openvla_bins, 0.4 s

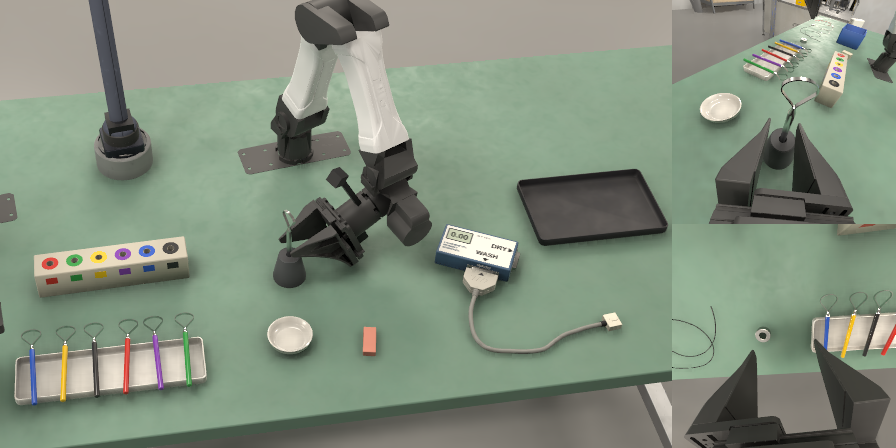R -536 136 1601, -2 70 71, 95 -20 23, 75. L -71 32 1779, -79 60 -9, -52 -60 60, 34. Camera 1371, 3 -70 -71

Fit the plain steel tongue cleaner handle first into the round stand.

128 128 128 128 128 128 255 128 128 132 133 128 131 251
